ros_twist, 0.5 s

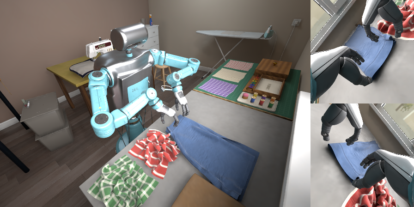R 463 -63 845, 1 1 -100, 93 36 1, 54, tips 15 13 125, 21 82 125, 4 83 125. L 462 68 845, 1 -1 -100, -94 34 -2, 56, tips 15 -11 124, 21 -82 125, 4 -83 126. Base. Camera 859 -586 1461, -56 59 -58, 76 65 -7

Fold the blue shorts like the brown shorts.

right_twist: {linear: {x: 0.000, y: 0.001, z: -0.078}, angular: {x: 0.00, y: 0.00, z: -0.02}}
right_gripper: {position: 0.055}
right_thumb: {thumb_x: 0.000, thumb_y: -0.011, thumb_z: 0.000}
right_index: {index_x: 0.000, index_y: 0.005, index_z: 0.000}
right_middle: {middle_x: 0.000, middle_y: 0.000, middle_z: 0.000}
left_twist: {linear: {x: 0.000, y: 0.000, z: -0.078}, angular: {x: 0.00, y: 0.01, z: 0.00}}
left_gripper: {position: 0.055}
left_thumb: {thumb_x: 0.000, thumb_y: 0.008, thumb_z: 0.000}
left_index: {index_x: 0.000, index_y: -0.003, index_z: 0.000}
left_middle: {middle_x: 0.000, middle_y: 0.000, middle_z: 0.000}
cmd_vel: {linear: {x: 0.000, y: 0.000}, angular: {z: 0.000}}
